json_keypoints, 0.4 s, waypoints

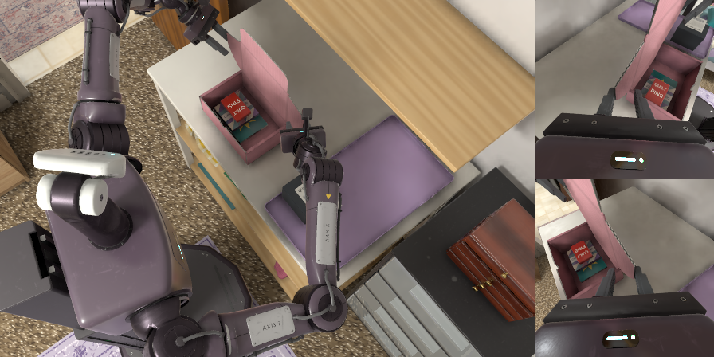R 538 205 158, 23 73 -64, 95 -30 0, 34. L 466 527 158, 52 -56 -64, -74 -68 0, 34. Base. Camera 210 -328 1312, 15 34 -93, 91 -42 0
{"right": {"points": [509.6, 117.3, 234.6, 511.8, 213.3, 157.6, 563.5, 196.8, 157.6]}, "left": {"points": [404.2, 594.7, 235.6, 446.6, 508.9, 158.4, 486.2, 545.1, 158.5]}, "base": [0.0, 0.0, 0.000]}

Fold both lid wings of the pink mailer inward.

{"right": {"points": [489.4, 119.9, 233.3, 499.2, 213.3, 156.2, 535.9, 201.6, 156.2]}, "left": {"points": [387.3, 584.7, 234.1, 435.4, 504.3, 156.8, 463.3, 529.8, 156.9]}}
